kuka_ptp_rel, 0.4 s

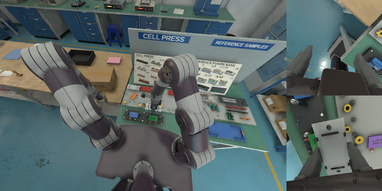R joints -32 39 4 125 -2 12 124, 341 -15 936, 2 0 -100, 100 0 2, 55. L joints 42 17 20 122 0 20 -17, 281 392 992, 0 0 -100, 42 -91 0, 94. Torso joints 775. Base. Camera 9 14 1637, 52 9 -85, 16 -99 0

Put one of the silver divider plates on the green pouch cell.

R: PTP_REL {A1 -0.97, A2 -0.37, A3 0.52, A4 0.89, A5 -0.13, A6 -1.05, A7 1.10}
R: GRIP(49.3)
L: PTP_REL {A1 0.08, A2 -0.04, A3 0.01, A4 0.04, A5 0.06, A6 -0.03, A7 -0.13}
